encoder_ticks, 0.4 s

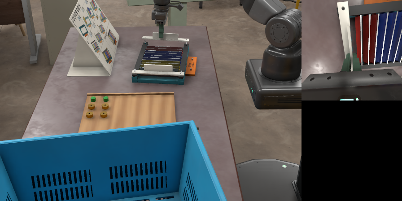R joints 39 60 63 1 55 148, 510 -442 91, 3 0 -100, 13 99 1, 5. Torso joints 481. Base. Camera 516 1531 951, 2 -85 -53, -100 -1 -2
2491,2735,2765,2063,2678,3729,5,481,0,0,2048

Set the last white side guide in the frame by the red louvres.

2487,2742,2773,2051,2659,3740,0,481,0,0,2048
